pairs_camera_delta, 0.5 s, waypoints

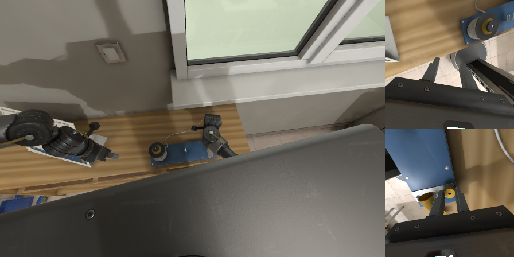R 92 70 858, 1 49 87, -12 -87 49, 24. L -357 113 634, 18 35 92, 90 32 -29, 46. Base. Camera 848, 0 -44 -90

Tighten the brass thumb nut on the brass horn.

R: position x=+0 y=+0 z=+0 rotation rx=-0.2 ry=-3.5 rz=-5.7 grip=-24 | L: position x=+0 y=-1 z=+0 rotation rx=+0.0 ry=-0.4 rz=+0.2 | base forward=+0 left=+0 turn_left=+0.0
